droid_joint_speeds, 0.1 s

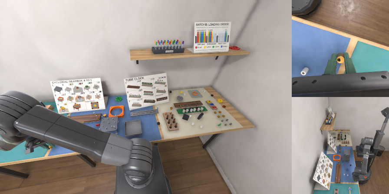R joints -76 61 63 0 55 -127, 279 588 32, 1 0 -100, -38 92 0, 18. Torso joints 495. Base. Head -9 41. Camera -87 -9 723, 74 -11 -66, -15 -99 0

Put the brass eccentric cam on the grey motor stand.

[0.03, -0.22, 0.02, 0.05, 0.20, 0.42, 1.00, 0.000, 0.000, 0.000, 0.00, 0.00, 0.00]
